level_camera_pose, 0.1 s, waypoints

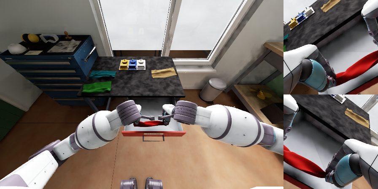R 155 593 248, -1 98 -21, 0 21 98, 0, tips 21 45 154, 29 64 155, 6 63 154. L -31 592 245, 0 98 -21, -1 -21 -98, 0, tips 22 -47 154, 31 -65 155, 6 -63 154. Base. Head 0 52. Camera 1418, 0 79 62, 100 0 0
R539648312499598479500521598000t500500500i500500500m500500500 L492648311500598479499479402000t500500500i500500500m500500500 B500500500 E500500

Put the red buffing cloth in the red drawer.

Rt501515495i500491497m500497498 Lt501486495i498510497m500503499 B500499500 E496497
